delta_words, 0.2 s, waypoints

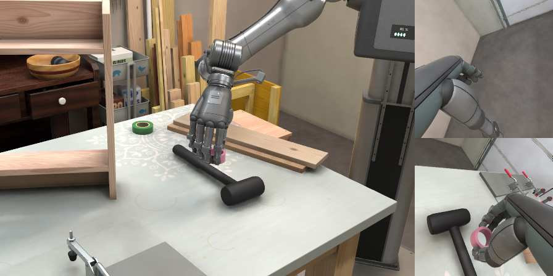R 49 576 1157, 0 100 0, -26 0 -97, 39, tips 18 26 148, 25 83 149, 4 83 149, -15 77 145, -33 79 130. L 963 453 811, 0 100 0, 26 0 97, 114, tips 18 13 147, 25 -124 148, 5 -124 149, -15 -125 145, -33 -123 122. Camera 675, 2 42 91, 100 -4 0

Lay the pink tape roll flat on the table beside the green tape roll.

R left 64 up 1 away 45 tipaway 0 close 15t500514497i500493498m500494498r500501500l500500500 L right 0 tipaway 0
